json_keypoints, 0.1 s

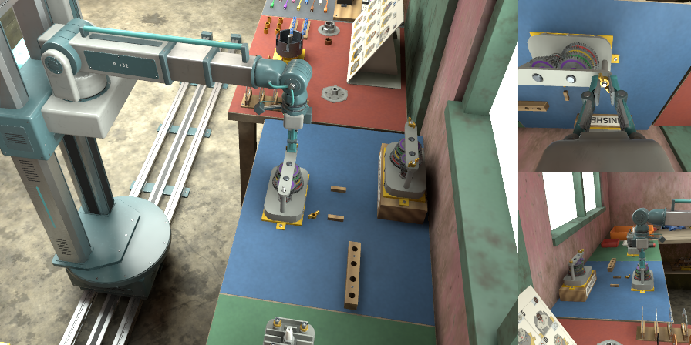R 694 -97 134, 0 0 -100, -7 100 0, 16. Camera 788 -1183 1134, -12 69 -72, 99 17 0
{"arm": {"points": [694.7, -97.0, 254.4, 695.8, -115.2, 134.4, 693.1, -79.1, 134.4]}}

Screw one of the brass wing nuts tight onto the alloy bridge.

{"arm": {"points": [694.7, -97.1, 254.6, 696.8, -127.9, 134.7, 692.2, -66.4, 134.6]}}
